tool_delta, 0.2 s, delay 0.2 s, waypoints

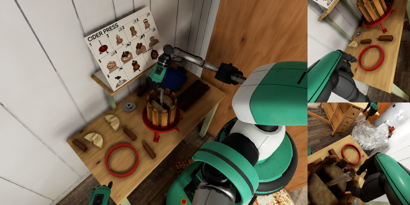R 16 813 712, -6 100 3, -49 -1 -87, 16, tips 15 25 124, 15 69 125, 6 43 74, -10 40 66, -22 39 59. L -205 907 169, 0 99 12, -3 12 -99, 71, tips 15 12 123, 15 -106 124, 6 -43 74, -10 -40 66, -21 -39 60. Base. Camera 1168, -1 80 60, 100 1 0

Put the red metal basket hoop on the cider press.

R500500500500501499502t500499500i500501500m500501500r500500499l501500500 L500500501499500501500t500500500i500500500m500500500r500500500l500500500 B510532500
